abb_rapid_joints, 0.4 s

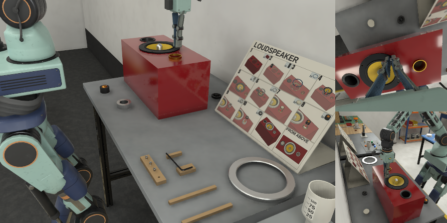R joints 20 42 42 90 -31 60 -149, 565 81 231, 0 0 -100, -1 -100 0, 6. Torso joints 396. Base. Camera 16 -979 549, 38 80 -47, 90 -43 0
MoveAbsJ [19.7,41.9,41.6,90.3,-30.7,59.5,-148.9], vmax, fine, tool0;
g_MoveTo 6.4;
Set_torso [395.9];
Set_base [0.0,0.0,0.0];

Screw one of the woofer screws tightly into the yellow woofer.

MoveAbsJ [16.9,41.1,37.4,89.9,-27.6,58.9,-133.8], vmax, fine, tool0;
g_MoveTo 0.0;
Set_base [-0.1,-0.1,0.0];
